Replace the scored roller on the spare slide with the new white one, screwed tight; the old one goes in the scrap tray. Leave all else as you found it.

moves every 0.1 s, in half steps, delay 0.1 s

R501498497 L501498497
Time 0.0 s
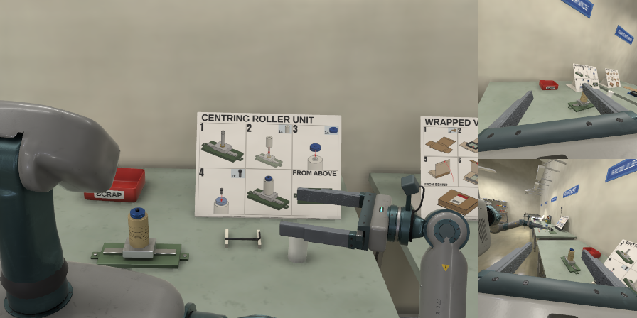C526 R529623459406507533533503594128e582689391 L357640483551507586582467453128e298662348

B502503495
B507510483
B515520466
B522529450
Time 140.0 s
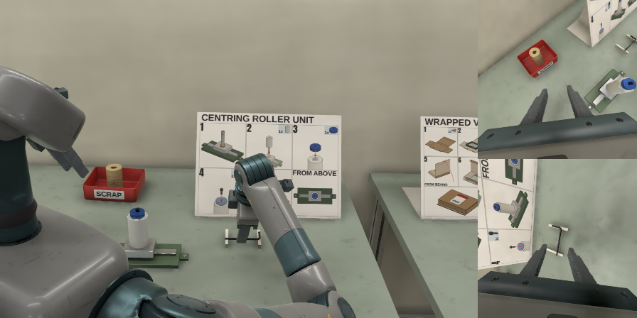C526 R510682534494586550500550414064e548669436 L403655555528588539581500442050e305602500

R504428478e534436510
R502456486
hold
hold
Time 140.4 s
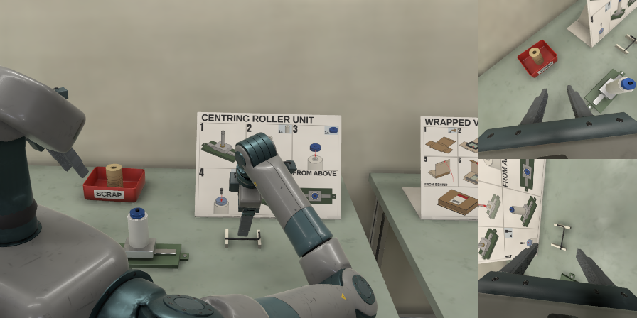C526 R510669530494586550500550414100e554658438 L403655555528588539581500442050e305602500

hold
hold
hold
hold
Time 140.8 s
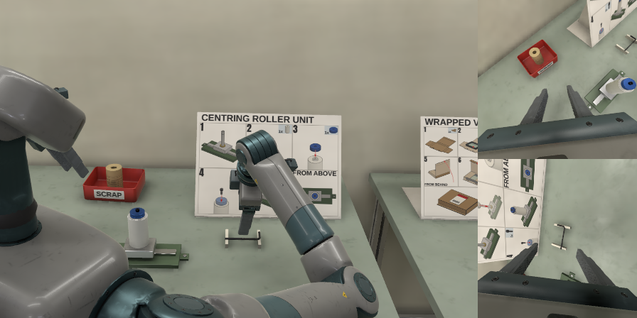C526 R511669530494586550500550413100e554658438 L403655555528588539581500442050e305602500

hold
hold
hold
hold
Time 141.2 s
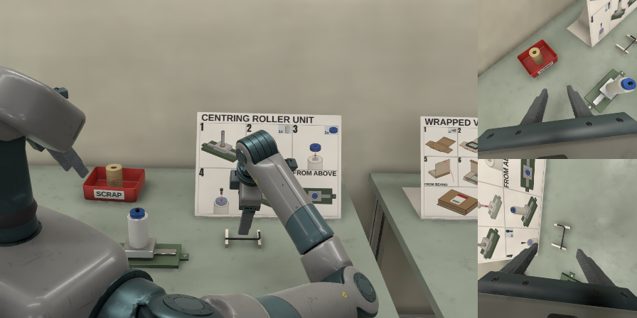C526 R511669530494586550500550413100e554658438 L403655555528588539581500442050e305602500

done
